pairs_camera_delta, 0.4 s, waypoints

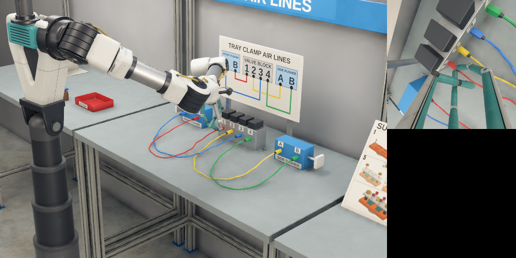R 110 -13 2465, 27 74 62, -64 62 -46, 48, tips 0 53 154, 8 18 198, -9 17 200. Base. Camera 980, 0 -93 -38

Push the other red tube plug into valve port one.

position x=-3 y=+4 z=-2 rotation rx=+0.5 ry=+0.3 rz=-0.8 grip=-20 thumb thumb_x=+0 thumb_y=+0 thumb_z=+0 index index_x=-9 index_y=-13 index_z=-4 middle middle_x=+11 middle_y=-13 middle_z=-4 | base forward=+0 left=+0 turn_left=+0.0
